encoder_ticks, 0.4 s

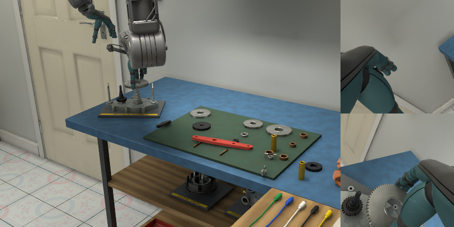R joints -9 19 -64 108 -14 -51 28, 210 87 922, -2 6 -100, 72 70 3, 85, tips 15 -4 125, 24 97 127, 6 95 125, -10 43 56. L joints -9 104 -56 120 -26 -29 130, 299 491 1012, 1 0 -100, -99 -17 -1, 96, tips 15 12 123, 21 -106 124, 4 -106 125, -13 -107 122. Torso joints 603. Base. Camera -648 -1366 1473, 53 76 -38, 81 -59 -5
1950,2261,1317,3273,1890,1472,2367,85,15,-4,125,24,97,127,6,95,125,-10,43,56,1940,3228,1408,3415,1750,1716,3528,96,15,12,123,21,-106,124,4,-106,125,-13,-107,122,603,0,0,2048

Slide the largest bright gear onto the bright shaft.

1950,2249,1321,3204,1877,1529,2380,70,14,21,127,23,90,129,6,79,124,-10,43,55,1940,3228,1409,3415,1751,1715,3528,96,15,12,123,21,-106,124,4,-106,125,-13,-107,122,603,0,0,2048
